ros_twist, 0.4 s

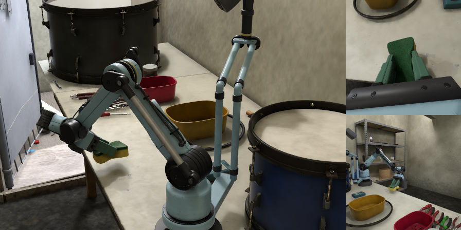R 348 -237 871, -43 -65 -63, -84 55 0, 37. Camera -335 873 1561, 36 -84 -41, -92 -39 -1

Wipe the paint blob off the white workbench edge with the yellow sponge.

twist: {linear: {x: 0.054, y: -0.013, z: 0.009}, angular: {x: 0.03, y: -0.02, z: 0.00}}
gripper: {position: 0.035}
